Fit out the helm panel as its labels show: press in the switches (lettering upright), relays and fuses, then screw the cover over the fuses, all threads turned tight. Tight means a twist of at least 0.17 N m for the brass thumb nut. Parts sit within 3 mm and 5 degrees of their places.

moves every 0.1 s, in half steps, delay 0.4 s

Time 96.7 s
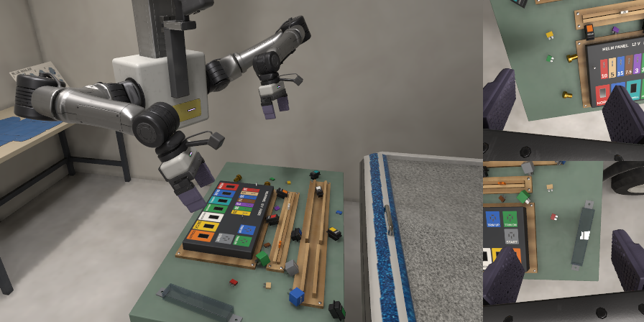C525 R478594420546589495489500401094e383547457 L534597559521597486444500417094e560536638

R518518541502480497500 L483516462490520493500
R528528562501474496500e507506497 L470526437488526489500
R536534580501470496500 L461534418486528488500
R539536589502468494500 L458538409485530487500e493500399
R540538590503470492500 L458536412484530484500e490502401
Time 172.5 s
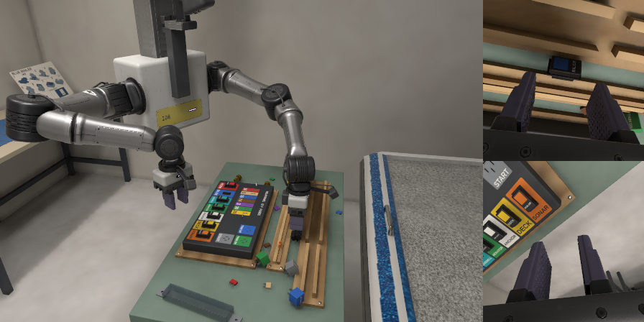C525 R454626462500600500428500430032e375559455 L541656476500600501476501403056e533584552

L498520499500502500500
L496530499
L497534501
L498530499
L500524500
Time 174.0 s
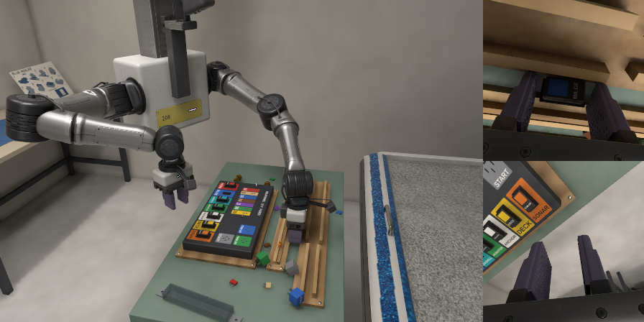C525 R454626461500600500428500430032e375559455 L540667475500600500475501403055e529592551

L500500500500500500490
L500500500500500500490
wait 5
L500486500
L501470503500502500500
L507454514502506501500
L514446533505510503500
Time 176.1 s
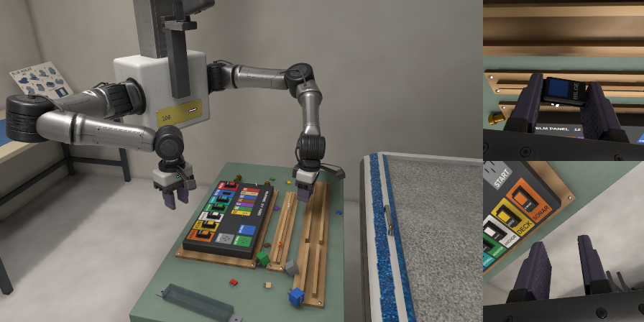C525 R454626461500600500428500430032e375559455 L553650509495600507454503411043e558571580

L546512618504518508500
L545516615504518508500
L545524615504520508500e509526600
L541532610504520508500
L530542581504516508500
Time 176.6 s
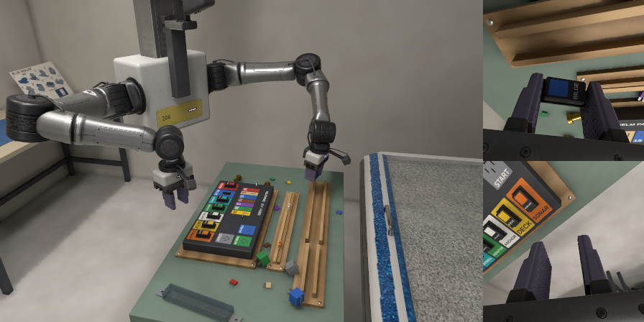C525 R454626462500600500428500430032e375559455 L566650542490599513439504421043e569568609

L519544544503512507500
L509534516
L502522504500502500500
L500512500
hold
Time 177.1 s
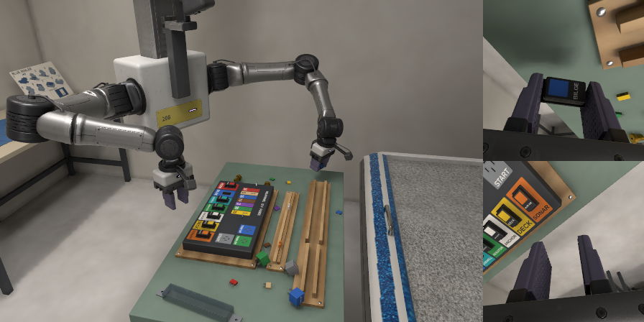C525 R454626462500600500428500430032e375559455 L577658571485597518426501433043e571574633

hold
L500500500
hold
hold
L500504500
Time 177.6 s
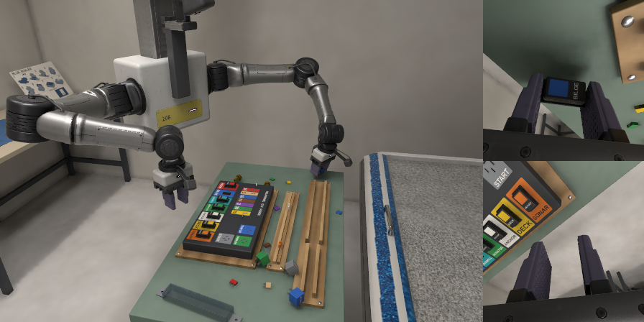C525 R454626461500600500428500430032e375559456 L578664573484597519424500435043e571577633

L500510500
L500514500
L500516500498500499500
L500512500
hold
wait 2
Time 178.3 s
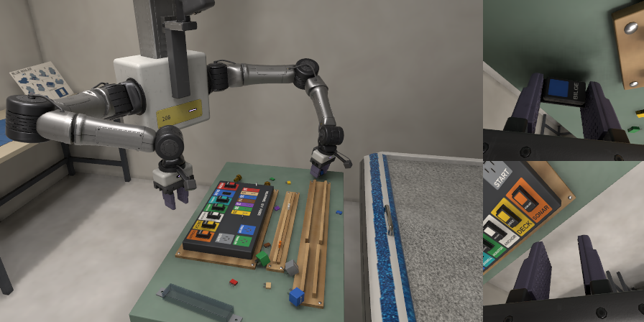C525 R454626461500600500428500430032e375559455 L578666573484597519424500435043e571578633

L500502500500500500515
hold
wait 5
L500500500
hold
hold
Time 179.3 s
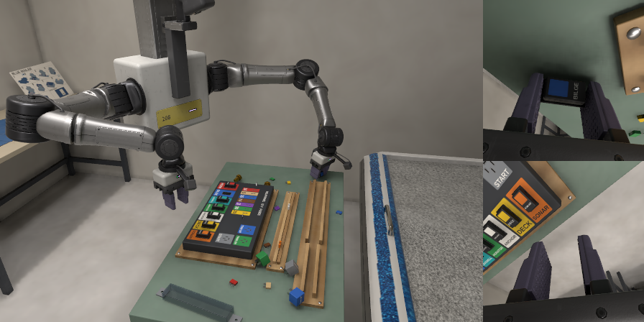C525 R454626461500600500428500430032e375559455 L578667573484597518424500435043e571579633

R509498511506500499500 L501492498
R529494529518502498500 L503480495
R555490551528502497500 L503470495494500494500
R577486572533500498500 L503462499484500484500
R589482587534500496500e587496493 L496460509471500475500
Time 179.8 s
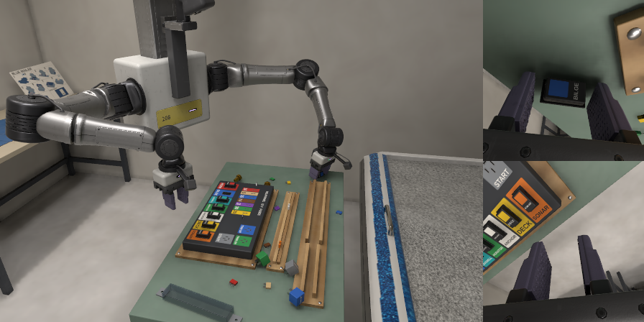C525 R454626462500600501428500430032e375559455 L578667573484597518424500435058e571579633

R591482590534502496500e589498497 L488460518457500464500e480500615
R590480588531502497500e587506501 L485474519455500463500e478514611
R589480587531500497500e589512505 L490494510465500474500
R591480583531500497500e588516509 L498506499478500485500
R592480582532502495500e588522513 L503512495490500493500
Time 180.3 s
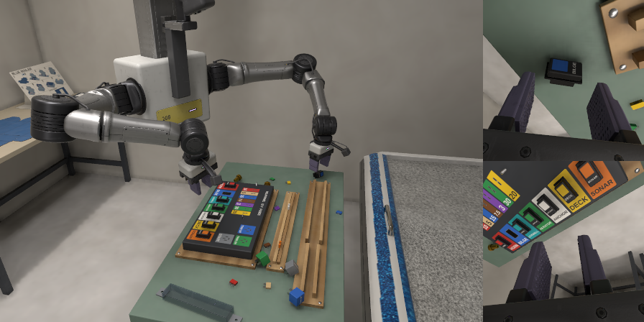C525 R473622480502596528428521434032e391559454 L578658574499600502424501435058e570574642

R591480586532502495500 L502514497
R590478585534500496500
R578480574534500496500 L500502500
R558486556531502497500
R534492532521502497500
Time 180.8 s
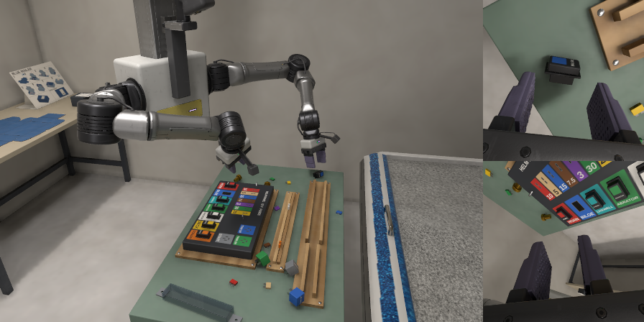C525 R498617504505583555428541444032e416563456 L576657575517596479424500435058e566577659

R514496512
hold
hold
hold
hold
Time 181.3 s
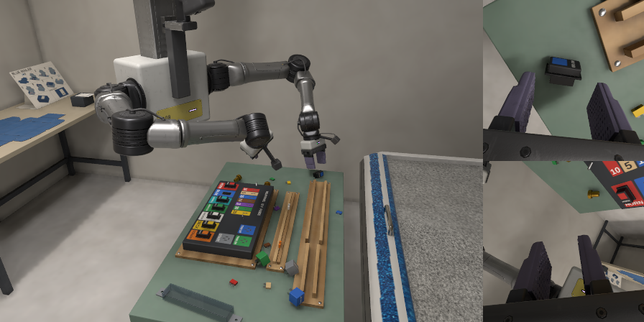C525 R514613519507567574429555457032e433572461 L576658575517596479424500435058e566578658

L500510500
L502522501
L503530499
L502534497
L503530495
L502524497
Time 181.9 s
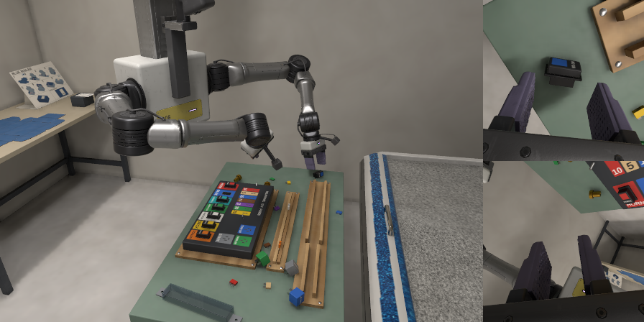C525 R514612519507567574429556457032e433572461 L577660575517596479424500435058e566578658

L502516497
L501510498
L503504499
hold
L500500500
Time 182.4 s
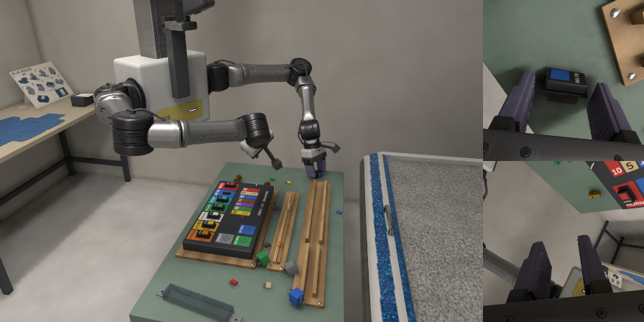C525 R514612519507567574429556457032e433572461 L577667574517596479424500435058e567581655

L500500500500500500460
L500500500500500500460
L500500500500500500460
hold
L500500500500500500460
L500500500500500500460
L500500500500500500490
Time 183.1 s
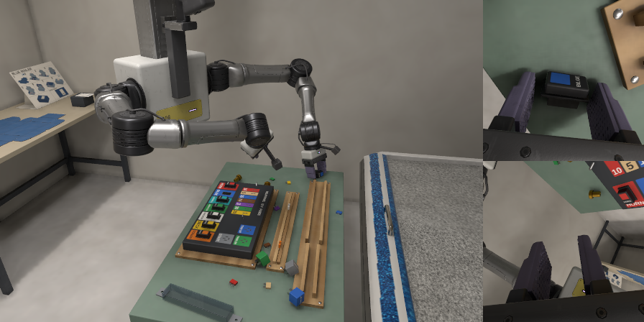C525 R514612519507567574429556457032e433572461 L578668574517596479424500435058e567582654

L500500500500500500490
L500500500500500500490
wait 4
R501520520502500501504 L500488500
R504538541 L498472499500502500500
R505544549 L491454496498510506500e498478511
R506538545 L477440487497520512500
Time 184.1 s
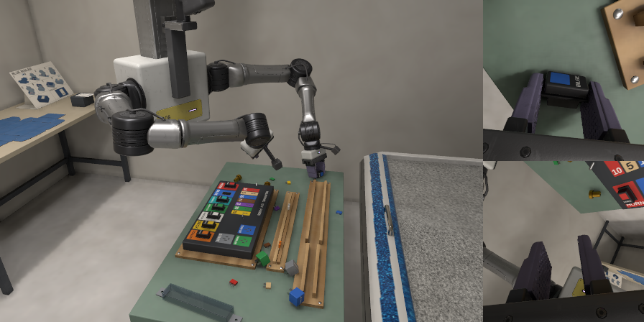C525 R514612519507567574429556457032e433572461 L578668574517596479424500435043e567582654

R504528529 L449434468491534520500
R502516516 L419434452488544528500
R500506507 L404440445484548528500
R499502502e503500502 L401448440481548528500e507490471
Re500496500 L398454440478546526500e510496461
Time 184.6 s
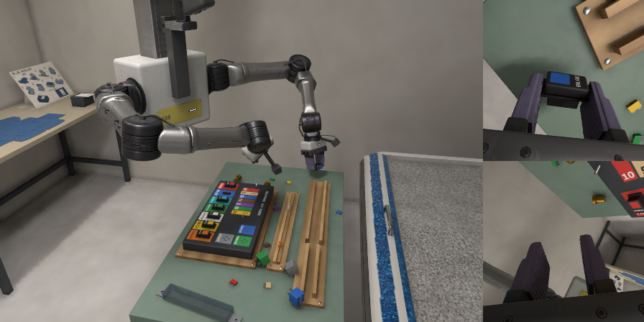C525 R515622529507566575429555457036e437576463 L574657572509597476417493444043e567578657

R500500500 L394456438476544525500e511502459
L393460437473544525500e512512450
L393462437468544526500e510520449
L396464439463544526500e509528448
L401466443462540525500
